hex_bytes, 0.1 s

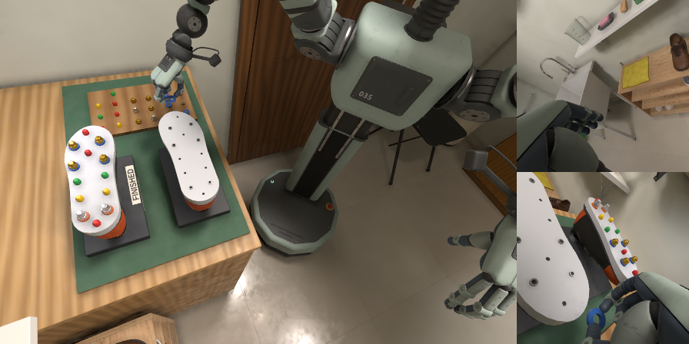R -159 526 534, 1 100 0, -69 0 -72, 8, tips 15 24 91, 15 53 92, 5 37 55, -8 35 49. L 350 357 76, 0 100 0, 38 0 92, 81, tips 13 10 103, 18 -89 104, 3 -89 105, -11 -90 102. Base. Camera 737, 13 84 52, 99 -15 0

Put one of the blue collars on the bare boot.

89F893823800800800FFF8008008008008008008008008008008008007FB7FD801800800800000800800800800800800800800800800800800800800800
